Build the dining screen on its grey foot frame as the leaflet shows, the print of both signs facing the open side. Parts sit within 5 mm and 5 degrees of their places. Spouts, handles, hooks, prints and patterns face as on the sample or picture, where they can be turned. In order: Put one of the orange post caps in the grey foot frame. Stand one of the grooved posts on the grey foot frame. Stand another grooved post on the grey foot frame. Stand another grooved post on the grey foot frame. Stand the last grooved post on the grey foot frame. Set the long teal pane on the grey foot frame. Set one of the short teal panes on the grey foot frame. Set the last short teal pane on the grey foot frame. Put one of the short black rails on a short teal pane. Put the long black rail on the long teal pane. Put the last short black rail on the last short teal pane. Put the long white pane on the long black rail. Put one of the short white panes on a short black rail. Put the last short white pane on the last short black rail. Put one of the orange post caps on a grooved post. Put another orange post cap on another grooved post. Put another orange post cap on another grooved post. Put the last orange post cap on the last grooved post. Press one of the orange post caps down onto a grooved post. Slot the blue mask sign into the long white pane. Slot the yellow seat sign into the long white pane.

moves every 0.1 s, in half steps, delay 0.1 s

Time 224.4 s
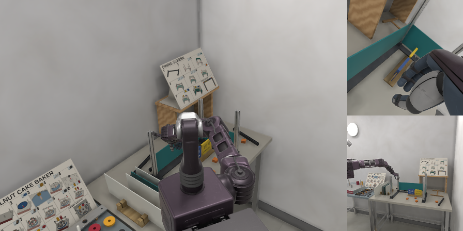C529 R483723564487598513554496584013t513527604i517552605m504552605r489553602l477554592e528656501

R421534434498508500500
R414536428498508500500e428522481
R412538424498510500500e418528476
R412538426500510500500e417530468
R416538428500510500500e423548466
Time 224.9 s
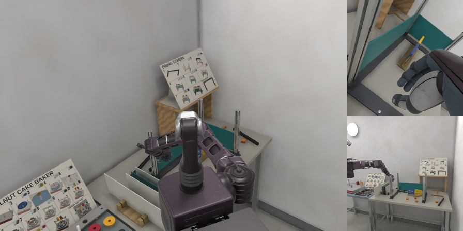C529 R467730551487598513559497581013t513527604i517552605m504552605r489553602l477554592e513662498

R425530436500508500500
R446524452498506500500
R464514469
R481508483500502502500
hold
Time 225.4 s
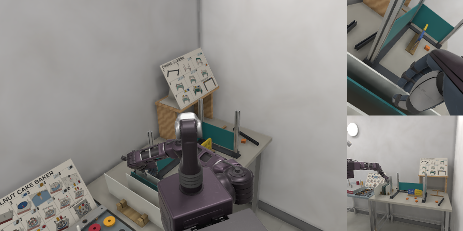C529 R448738536489598513565497576013t513527604i517552605m504552605r489553602l477554592e498670490

R500500498
hold
hold
hold
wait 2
R502500500
